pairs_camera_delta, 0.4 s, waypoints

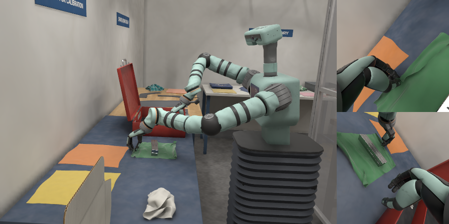R 45 62 1627, 4 97 24, -98 9 -20, 24, tips 13 21 104, 18 58 105, 3 58 105. L -162 179 1466, -5 97 23, 99 8 -10, 0, tips 13 -36 103, 18 -47 105, 3 -45 104. Base. Camera 528, 4 -97 -23

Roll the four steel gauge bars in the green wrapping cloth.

R: position x=+0 y=+0 z=+0 rotation rx=+0.1 ry=-0.1 rz=+0.2 grip=-1 thumb thumb_x=+0 thumb_y=+0 thumb_z=+0 index index_x=+0 index_y=+0 index_z=+0 middle middle_x=+0 middle_y=+0 middle_z=+0 | L: position x=+7 y=-16 z=-4 thumb thumb_x=+1 thumb_y=-6 thumb_z=-2 index index_x=-1 index_y=+6 index_z=-2 middle middle_x=+0 middle_y=+1 middle_z=+0 | base forward=+0 left=+0 turn_left=+0.0
